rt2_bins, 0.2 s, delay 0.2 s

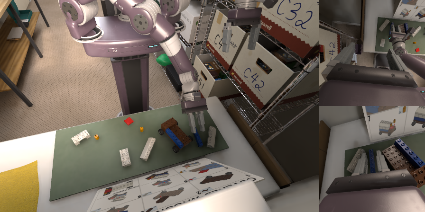R 507 165 70, 80 -4 -59, -6 -100 0, 28. L 354 339 328, 42 -3 -91, -10 -99 -2, 94. Base. Camera 772 -114 645, -58 22 -79, 30 95 5

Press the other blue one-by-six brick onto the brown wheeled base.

0 128 128 126 128 128 128 178 128 128 128 128 128 128 0 128 128 128
